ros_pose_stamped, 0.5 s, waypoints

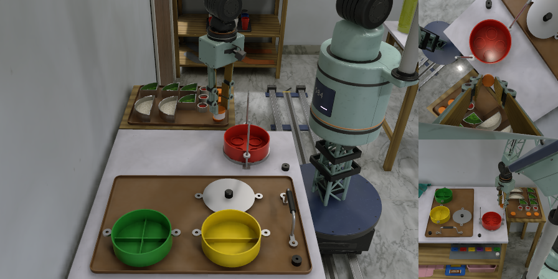R 592 45 129, 1 -1 -100, 95 32 1, 37. Base. Camera 1088 1148 867, -31 -75 -59, -92 38 0
pose: {position: {x: 0.5924, y: 0.0445, z: 0.1291}, orientation: {x: 0.582, y: 0.813, z: -0.002, w: 0.008}}
gripper: {position: 0.0372}
base: {forward: 0.0000, left: 0.0000, turn_left: 0.000}

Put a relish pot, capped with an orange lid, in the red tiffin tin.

pose: {position: {x: 0.5584, y: 0.1155, z: 0.1236}, orientation: {x: 0.581, y: 0.814, z: 0.001, w: -0.002}}
gripper: {position: 0.0277}
